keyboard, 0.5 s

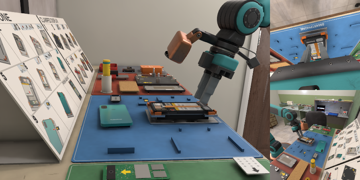R 188 182 615, -34 94 -4, 12 0 -99, 28. Camera 240, 1 26 96, 100 -3 0

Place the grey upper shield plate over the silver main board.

> a89 r13 w42 i3 q32 l6 z13
